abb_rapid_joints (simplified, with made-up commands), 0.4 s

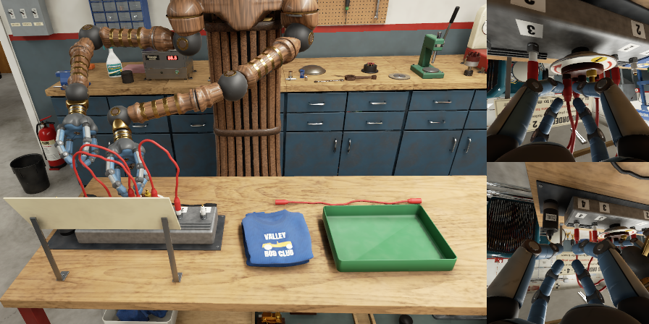R joints 102 94 -107 118 78 -17 -37, 659 -565 209, 79 20 -57, 22 78 58, 31, tips 0 -26 179, 25 0 179, 0 25 178, -25 0 179. L joints -33 78 -91 47 25 -94 55, 777 -352 169, 80 28 -54, -59 58 -57, 33, tips 0 26 179, 25 0 179, 1 -27 178, -27 2 178. Torso joints 358. Base. Camera 1666 49 787, -86 -4 -51, -3 100 -3
T_ROB_R: MoveAbsJ [102.1,93.8,-107.4,118.1,78.3,-17.1,-37.5], v10, fine, tool0;
T_ROB_R: g_MoveTo 31.5;
T_ROB_R: Set_thumb [0.0,-26.1,179.1];
T_ROB_R: Set_index [25.5,0.1,178.8];
T_ROB_R: Set_middle [0.1,24.9,178.5];
T_ROB_R: Set_ring [-25.3,-0.1,178.8];
T_ROB_L: MoveAbsJ [-32.7,78.5,-90.8,47.2,24.8,-93.6,54.9], v10, fine, tool0;
T_ROB_L: g_MoveTo 32.6;
T_ROB_L: Set_thumb [0.0,25.7,178.5];
T_ROB_L: Set_index [25.2,0.5,178.8];
T_ROB_L: Set_middle [1.2,-26.6,178.2];
T_ROB_L: Set_ring [-26.6,1.8,177.9];
Set_torso [358.0];
Set_base [0.0,0.0,0.0];

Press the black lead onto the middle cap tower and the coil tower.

T_ROB_R: MoveAbsJ [102.1,93.7,-107.5,118.1,78.3,-17.0,-37.5], v10, fine, tool0;
T_ROB_R: g_MoveTo 31.4;
T_ROB_R: Set_index [25.8,0.1,178.9];
T_ROB_R: Set_middle [0.5,25.3,178.4];
T_ROB_R: Set_ring [-25.0,-0.6,178.8];
T_ROB_L: MoveAbsJ [-32.8,79.2,-92.1,48.3,26.2,-94.5,55.8], v20, fine, tool0;
T_ROB_L: g_MoveTo 31.6;
T_ROB_L: Set_index [25.5,0.4,178.9];
T_ROB_L: Set_middle [0.0,-25.2,179.2];
T_ROB_L: Set_ring [-25.0,0.3,178.4];
Set_torso [358.9];
